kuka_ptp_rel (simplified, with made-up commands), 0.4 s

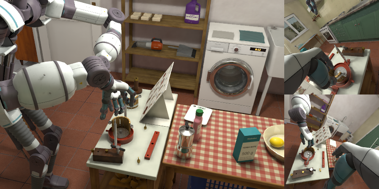R joints 79 77 -60 115 98 -59 -22, 598 -334 372, -2 0 -100, 57 82 -1, 119, tips 21 -14 152, 30 130 154, 6 130 154. L joints 87 38 -104 125 20 -57 66, 521 -46 149, 9 -3 -100, -76 65 -9, 30, tips 22 -33 153, 30 -83 155, 6 -83 155. Torso joints 513. Base. Camera 816 -1286 1061, -10 84 -54, 99 13 2

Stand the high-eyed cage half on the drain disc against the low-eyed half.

R: PTP_REL {A1 -0.12, A2 -0.09, A3 -0.12, A4 -0.05, A5 -0.11, A6 0.05, A7 0.04}
L: PTP_REL {A1 6.68, A2 9.69, A3 -2.85, A4 4.97, A5 8.62, A6 8.92, A7 -10.48}
L: GRIP(31.1)
SET_torso({t1 0.9})
